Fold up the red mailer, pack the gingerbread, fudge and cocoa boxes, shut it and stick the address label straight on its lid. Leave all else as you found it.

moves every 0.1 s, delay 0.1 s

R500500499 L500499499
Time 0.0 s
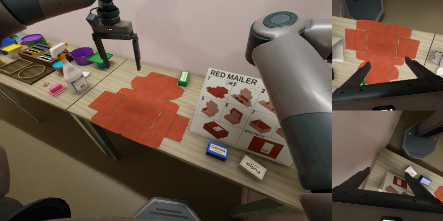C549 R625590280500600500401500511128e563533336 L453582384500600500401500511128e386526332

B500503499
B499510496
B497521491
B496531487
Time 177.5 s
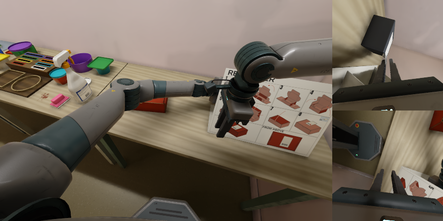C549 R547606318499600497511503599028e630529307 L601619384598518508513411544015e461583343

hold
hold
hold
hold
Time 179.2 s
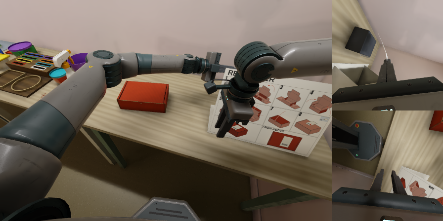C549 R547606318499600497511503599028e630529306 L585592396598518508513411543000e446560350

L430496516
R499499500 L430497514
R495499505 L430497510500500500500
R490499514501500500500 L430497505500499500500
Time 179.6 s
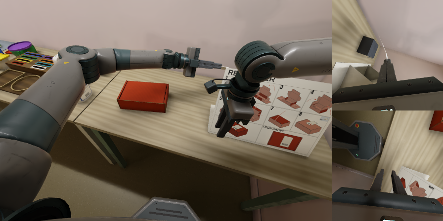C549 R547605318499600497511503599028e631529306 L563590402598518508513411543000e428557349

R478498530502500501500 L430498497500498500500
R468498546503500502500 L430498491500497500500
R461498556503500503500e463502529 L431499484500497500500
R459498561504500503500 L432500480500497500500
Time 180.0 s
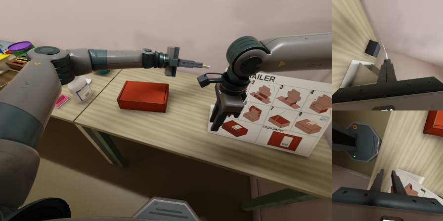C549 R543605324499600498511502599028e625529311 L543590403598519510512411543000e408556345

R459498562 L433501478500496500500
R459498561504500502500 L433501478500496500500
R460498560504500503500 L434500479500496500500e445497467
R461497558505501503500 L434500479500497500500
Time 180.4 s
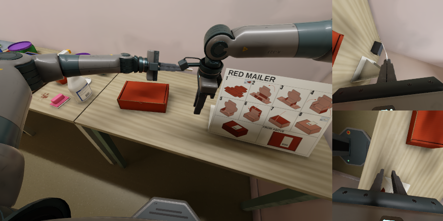C549 R530605343496600500511500599028e612530321 L521590397597519515510411544000e386556336

R462497557505501503500 L434500479500497500500
R463497556505500503500 L434500479500496500500
R463498556504500503500e453505519 L434500479500496500500
R463498556504500503500 L435502480500496500500
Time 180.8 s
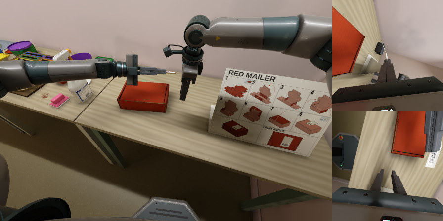C549 R516604365493600504512496599028e599532328 L496591390596518520508411544000e368555323

R464497556504500502500 L440506481500497500500
R464497556505500502500 L448513483500497500500
R464497556505500503500 L465524488
R466498554505500503500 L482531493
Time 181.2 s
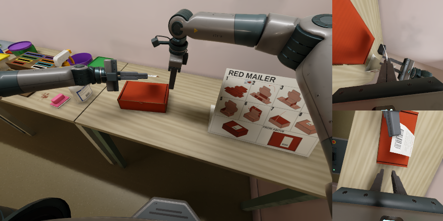C549 R504604384490599507511494599028e583534333 L476593384595518525506411545000e355556308

R473498543 L497521498
R481498530 L505506500
R490498516 L506496500
R496498507502501501500
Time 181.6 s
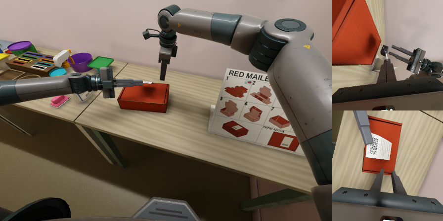C549 R494604399488599510512491599028e567537336 L471600382595518525505411545000e354560305

hold
L501498499
hold
hold
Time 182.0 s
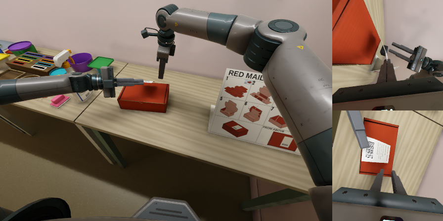C549 R493604401488599512512490599028e565537336 L472599383595518525505411545000e354559306

hold
hold
R503499498 L503499499
hold
